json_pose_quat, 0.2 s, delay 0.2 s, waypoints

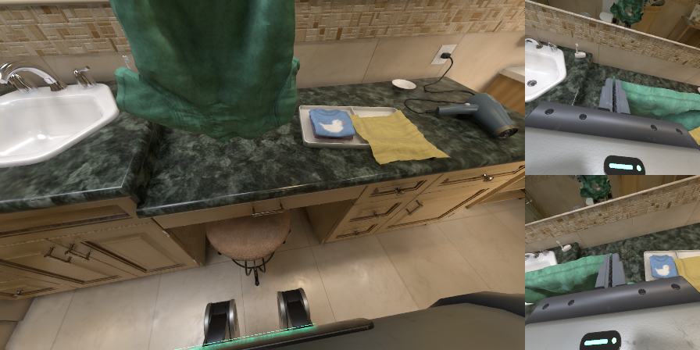R 473 -89 483, 90 3 -44, 4 -100 0, 3. L 467 121 483, 89 3 -45, 3 -100 0, 3. Base. Head -8 50. Camera 116 -11 431, 64 -9 -77, -14 -99 0
{"right": {"position": [0.473, -0.089, 0.483], "rotation": [0.009, -0.850, -0.016, -0.527], "gripper": 0.003}, "left": {"position": [0.467, 0.121, 0.483], "rotation": [0.009, -0.851, -0.012, -0.526], "gripper": 0.003}, "base": [0.000, 0.000, 0.000], "head": [-0.139, 0.873]}

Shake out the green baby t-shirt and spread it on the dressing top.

{"right": {"position": [0.475, -0.089, 0.427], "rotation": [0.008, -0.888, -0.017, -0.459]}, "left": {"position": [0.468, 0.120, 0.428], "rotation": [0.008, -0.889, -0.013, -0.458]}, "head": [-0.140, 0.875]}
